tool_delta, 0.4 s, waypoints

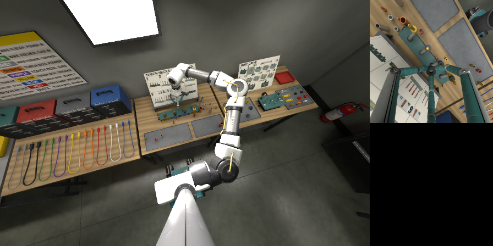R -61 856 544, -1 100 0, -79 -1 -61, 21, tips 0 -18 199, 15 9 199, -14 8 199. Base. Camera 1081, 0 92 40, 100 0 0

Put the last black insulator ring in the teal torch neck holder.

R573383522501501500486t500509498i487493495m513492495 B500500500
